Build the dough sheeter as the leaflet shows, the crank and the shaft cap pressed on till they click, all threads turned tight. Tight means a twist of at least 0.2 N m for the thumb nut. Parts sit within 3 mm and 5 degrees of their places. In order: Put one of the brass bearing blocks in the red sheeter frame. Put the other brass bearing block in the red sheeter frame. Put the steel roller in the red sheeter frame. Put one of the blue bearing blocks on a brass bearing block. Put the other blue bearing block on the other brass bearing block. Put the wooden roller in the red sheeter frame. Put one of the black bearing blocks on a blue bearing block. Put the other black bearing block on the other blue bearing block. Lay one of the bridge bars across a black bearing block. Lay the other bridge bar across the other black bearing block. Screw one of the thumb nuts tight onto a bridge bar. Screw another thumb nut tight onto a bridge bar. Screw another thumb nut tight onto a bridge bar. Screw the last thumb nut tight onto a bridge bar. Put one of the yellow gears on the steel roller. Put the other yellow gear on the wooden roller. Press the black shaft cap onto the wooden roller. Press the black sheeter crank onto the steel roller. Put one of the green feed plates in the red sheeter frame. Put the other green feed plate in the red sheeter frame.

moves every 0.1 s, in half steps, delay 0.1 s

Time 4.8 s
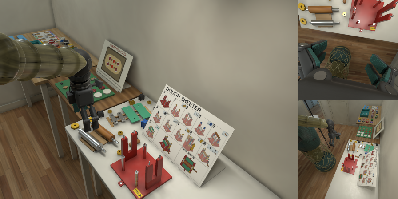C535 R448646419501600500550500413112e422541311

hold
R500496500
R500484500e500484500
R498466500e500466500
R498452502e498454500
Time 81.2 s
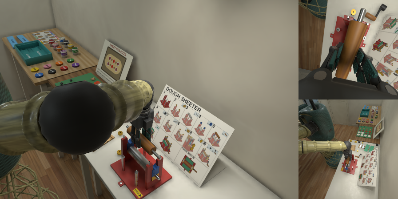C535 R499680427500600500579500561039e474565325

R498512500
R498504500
hold
hold
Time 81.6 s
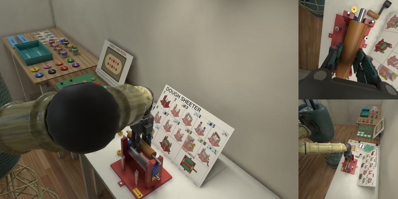C535 R499684427501600500579500561039e475566326

hold
hold
hold
R498496502
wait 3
R500512500496500498500
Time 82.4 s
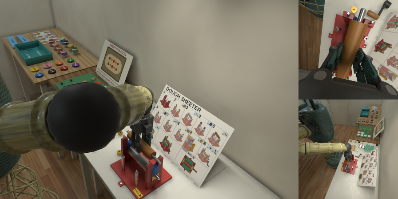C535 R499684427501600500579500561039e476566326

R500526500492500494500
R500532500492500494500e513502529
R500526502
R498520502
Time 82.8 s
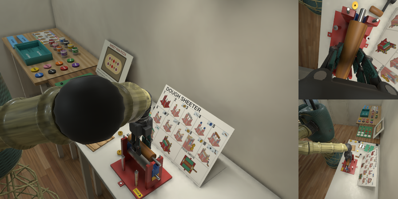C535 R499689427504600495579500561039e477566331

R496516502
R496516502504500502500
R498518502508500504500
R500518500508500504500
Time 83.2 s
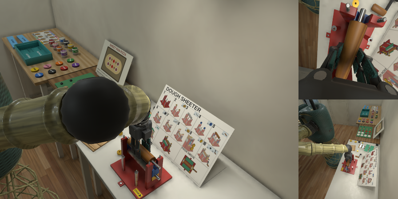C535 R499694428504600496579500561039e479568333

R500514498504500504500
R500506500502500502500
R500500502
hold
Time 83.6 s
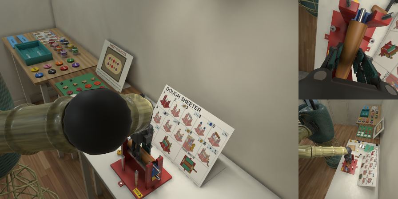C535 R499697427500600500579500561039e480571330

hold
R500502500500500500513
hold
R498500500
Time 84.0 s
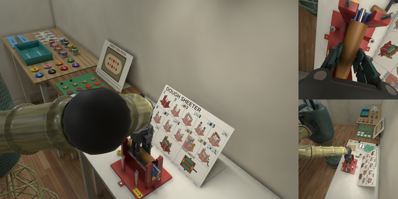C535 R499697427501600500579499561039e480571330

hold
hold
R500498502
R500494502
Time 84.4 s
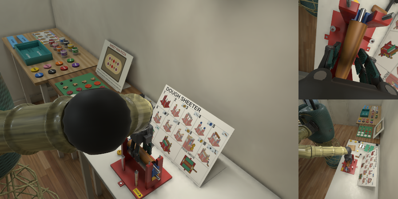C535 R499697427501600500579499561052e480571330

R500482500e495498490
R498466502e491492485
R497438510e485478489
R499418524e480462499
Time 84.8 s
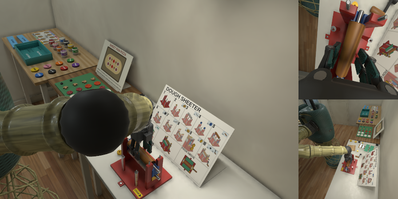C535 R499693427501600500579499561052e479570329

R497422554e490462532
R496442582500502500500e505468564
R495466602500510500500e513474589
R496486608502520500500e517480601
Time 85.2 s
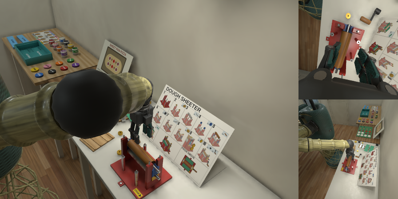C535 R498678438501600500579499561052e477563335

R494498610504528498500e514484607
R494506610504534496503e512488609
R494514610504538496500e508492609
R496518608506538496500e506498608
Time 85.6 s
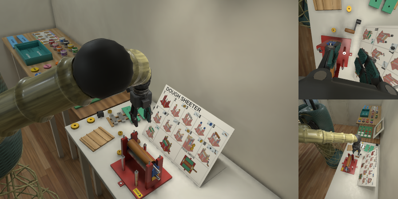C535 R497677461502600501590497544052e480559358

R496522608508538498500e502502606
R496524606508538498500e498506606
R497528604506540498500e496510606
R496528606506540498500e492512606
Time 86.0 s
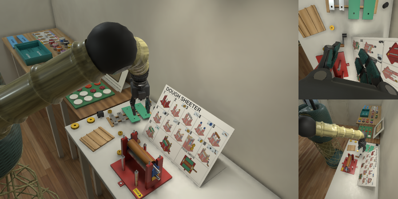C535 R497681484505600504598495518055e480559381

R496528606508538496500e489516604
R496528606508538496503
R497528602508538498500
R499530604508538498500e481528599
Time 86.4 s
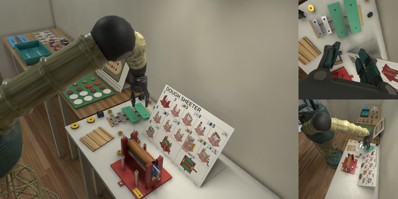C535 R496687507508599507599493489055e478562404

R499530604508538498500e479532593
R498530606508538500500e475536595
R499528604510538501500e473538591
R499528604510538499500e469540589
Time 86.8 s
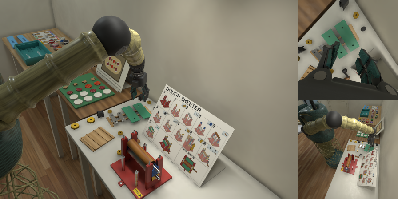C535 R495693530510599510592495462058e473569426

R499528604508538498500e467548588
R498530606508536500500
R498538606508528500500
R501544600506520498500
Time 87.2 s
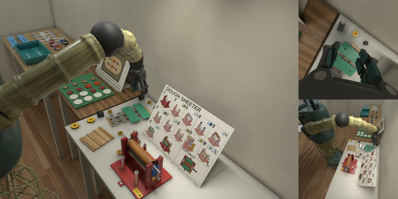C535 R494699553512599512578498438058e467580445

R504552584504512498500
R507558562
R508550534502502498500e493562528
R509534513
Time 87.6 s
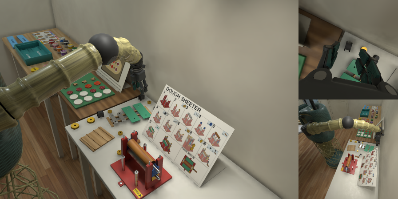C535 R494709571513598513572500431058e460597460

R508516500
R504506498
hold
R500500500
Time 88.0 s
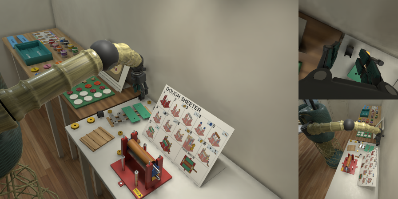C535 R495714573514598514572500430058e460602462

hold
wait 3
R502500498
hold
hold
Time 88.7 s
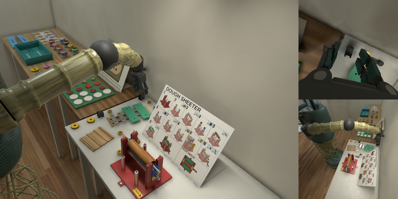C535 R495714573514598514572500430058e460602461

R498500500
hold
R500502500500500500484
R502514498500498500500
R502528496
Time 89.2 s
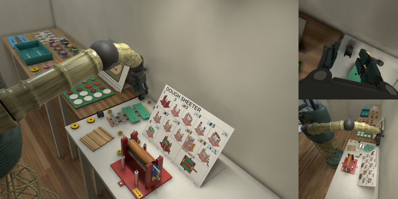C535 R495714573514598514572500430053e460602461

R502530498
R502524502
R500514502
hold
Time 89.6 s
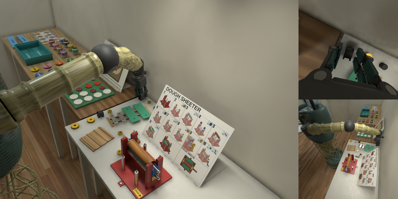C535 R496720572513598514572500431042e460606462

hold
R502498500502500500468
hold
hold
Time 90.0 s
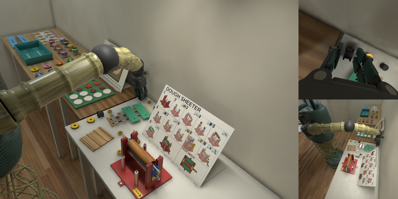C535 R496720573514598515572500431034e460607462

hold
hold
hold
R496484496
R495466488
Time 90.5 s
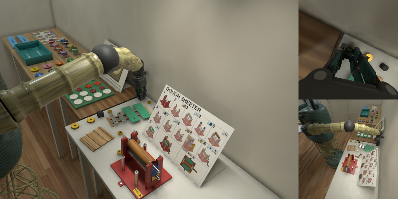C535 R496720572513598515572500431022e460607462

R496444462
R497434436e525414445
R505436414e530408431
R507450402e528414425
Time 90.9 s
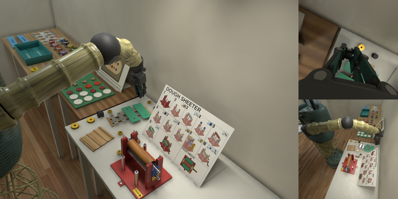C535 R495709563514598515572500431022e463593455

R509460396498502502500e524420425
R510468394498504500500e520428425
R510470392498504500500e518434423
R510472392
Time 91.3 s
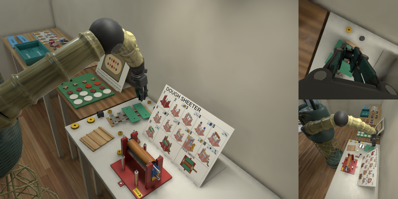C535 R498701541515598515571500430022e468575440

R512472390498504502500
R512474392
R512474392498504500500e508448418
R512474392
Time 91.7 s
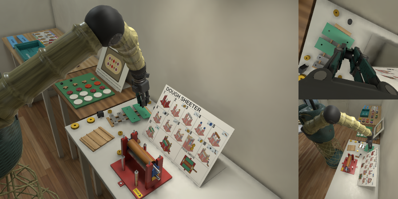C535 R500695518515598514569500428022e470561423

R512472392498504502500
R512472392
R510474394498504500500e501460414
R512474394e499464412
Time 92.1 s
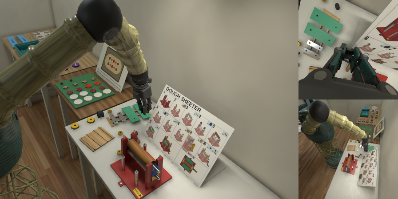C535 R503688492515598514567500426022e470549401

R514474393500504500500e495466410
R512474392e491468407
R512472392498504500500e489472407
R512472394
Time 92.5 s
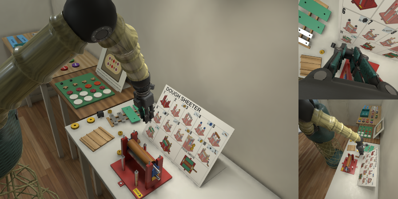C535 R505683472516598514566500425022e469543386

R512474394498504500500
R512474394e481482401
R512472394500504500500
R512472394
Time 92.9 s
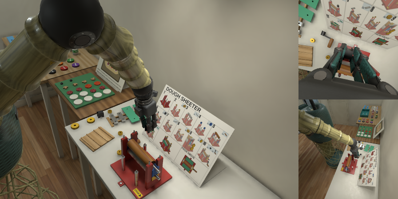C535 R507678449516598513564500423022e465538365

R512472394498504502500e474494394
R512474394e472500394
R514482395498502500500e469504398
R513490399e471508406
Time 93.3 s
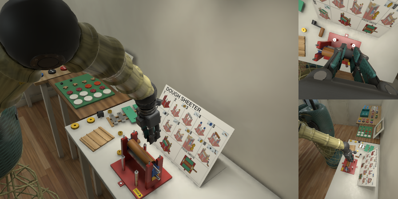C535 R510672426516598513562500422022e459537341

R510508416e482514429
R507524438e494514458
R506530468e505510488
R503526490e510506507
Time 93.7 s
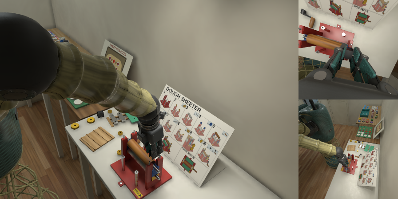C535 R512675409516598513562500421022e455540325

R498516500e507502510
R498506500e502500504
Re500500502
hold
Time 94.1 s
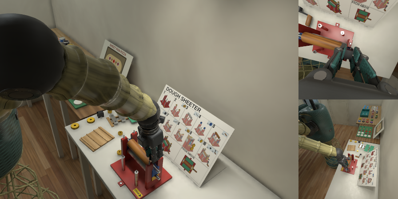C535 R512678409516598512562500421022e456540326

hold
hold
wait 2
R498498502
hold
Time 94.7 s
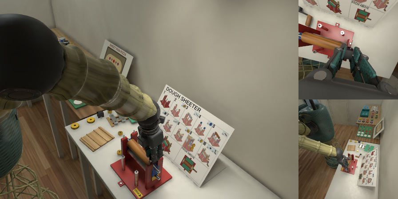C535 R512678409516598512562500421022e456540326

hold
hold
R500508502
R500516502
R502518502
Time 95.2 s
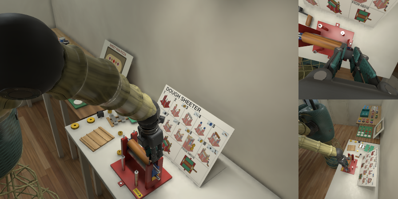C535 R512678409516598512562500421022e457540327

R500514500
hold
R498502500
hold
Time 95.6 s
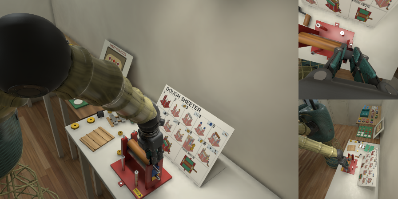C535 R512681409517598513562500421022e458541329

hold
R498512500
R498522500e514508509
R498528500e515510513
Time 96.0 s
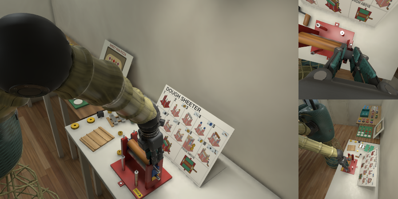C535 R512682409517598512562500421022e459541329

R498526500e513510515
R498520500e511508513
R498514500e510504509
Re506502504
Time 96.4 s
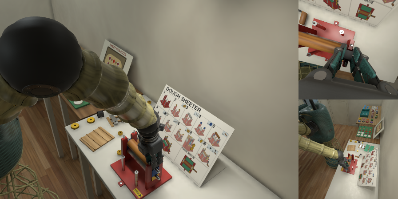C535 R512688409516598512562500421022e461543332

hold
hold
R498500500500502500510
hold
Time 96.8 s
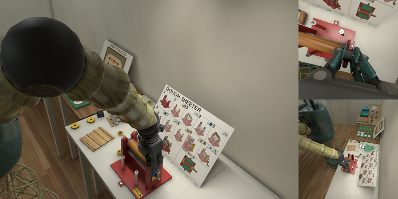C535 R512689409516598512562500421022e462543333

hold
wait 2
R500498500
R498490500
R494476498
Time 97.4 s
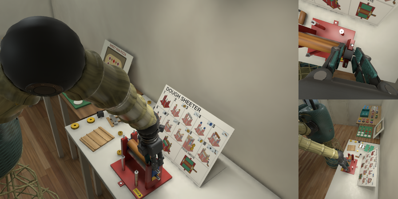C535 R512689409516598512561500421032e462543333

R488450499e472484470
R478424505e456474462
R465412520e451464475
R454420546e460460504
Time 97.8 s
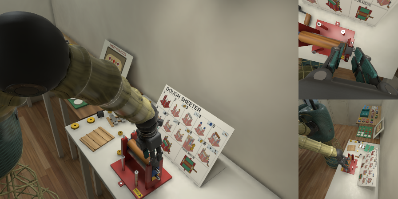C535 R510679409516598512561500421032e456539327

R444444567498500502500e474460539
R442468583498502504500e490464568
R441488591498504504505e502470584
R441502593498506506500e509476597
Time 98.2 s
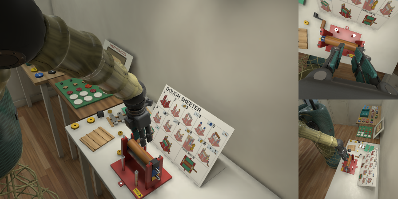C535 R499666422516598511560499420032e450530334

R443512593498506506507e511482603
R445516595498506506500e512488607
R445520595500506506503e510494607
R445524593500506506500e508498607
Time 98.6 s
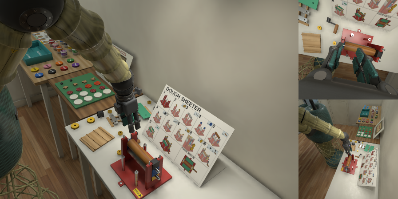C535 R486668442513599508557499418039e451525357

R445526593500506506500e508504607
R445530593498506506503e506510606
R447530593498506506505e502514606
R447532591500506504500e501518602
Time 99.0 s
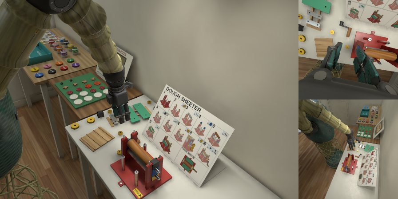C535 R475673462509599506553500415045e452526381

R447534589500508504503
R447538589500506506500
R449540589498506506503e499532596
R449542587498506504500e497536596
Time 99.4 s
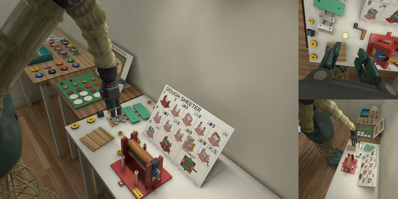C535 R463680481506600504549501413050e451530403

R449542587498506504500
R449542587500506506500
R449544585500506504505
R449544585498506504500e487548587
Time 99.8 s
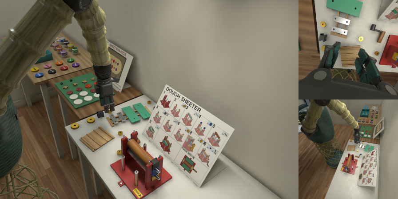C535 R452690500503600501545500410053e450538424

R452548584498506504500e490554582
R454554582e486556581
R460560570502502502500
R467566552
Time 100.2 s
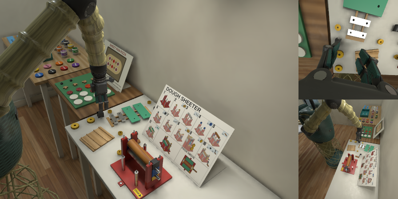C535 R442700518500600499541499409058e447549443

R480560531e491546550
R493544514e503536526
R500522502e514522505
R500510498e516514497
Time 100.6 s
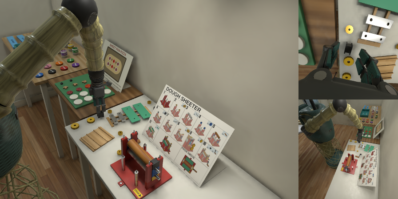C535 R437713526500600500540500409058e446561454

Re512508495
hold
hold
hold
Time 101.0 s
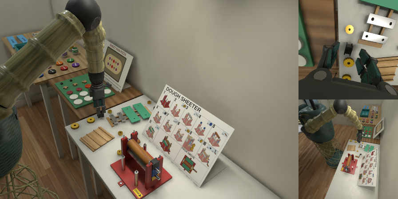C535 R437714526500600500541500409058e448562453

hold
hold
R502500498
hold
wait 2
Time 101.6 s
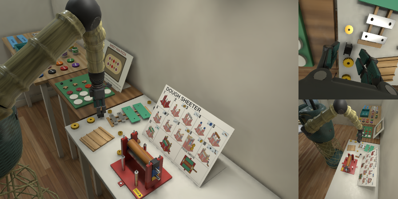C535 R437714526500600500541500409058e448561453

R500514502498496500483
R502526502498490500500
R502530502e514528509
R502526502e516526505
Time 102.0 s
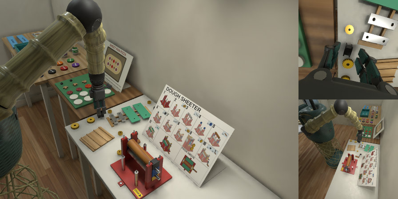C535 R438717526500600499544500410045e449564454

R498516500e510516503
R498506498e502506500
hold
R500500500500500500468
